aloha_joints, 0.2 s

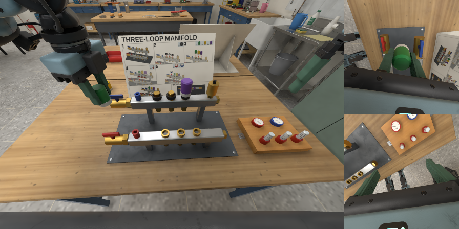R joints 149 64 -83 112 -64 114 -108, 402 -328 260, 0 1 -100, -29 -96 -1, 110. L joints 151 43 -98 107 -65 96 -38, 459 196 203, -1 1 -100, 98 -21 -1, 36. Torso joints 359. Base. Head 0 49. Camera 209 0 407, 66 0 -75, 0 -100 0
[2.632, 0.747, -1.717, 1.873, -1.136, 1.677, -0.669, 0.33, 2.608, 1.115, -1.448, 1.957, -1.112, 1.994, -1.886, 1.00, 0.359, 0.000, 0.000, 0.000, -0.001, 0.850]

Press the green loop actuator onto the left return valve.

[2.607, 0.588, -1.692, 1.735, -1.133, 1.672, -0.645, 0.00, 2.609, 1.116, -1.448, 1.957, -1.112, 1.994, -1.887, 1.00, 0.359, 0.000, 0.000, 0.000, -0.001, 0.850]
